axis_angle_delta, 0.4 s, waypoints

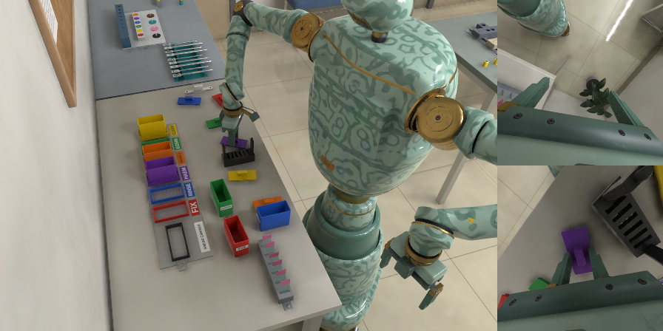R 265 -363 24, 0 1 -100, 73 69 0, 32. L 270 410 178, 1 -1 -100, 0 100 -1, 110. Base. Camera 822 631 1039, -37 -60 -71, -85 53 0

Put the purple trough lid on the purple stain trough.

right position: 0.0 0.0 0.2; rotation: -0.55 -0.73 -0.41 0.1; gripper: 0.8
left position: 0.0 0.0 0.0; rotation: -0.24 -0.87 -0.44 0.4
base: 0.0 0.0 0.0
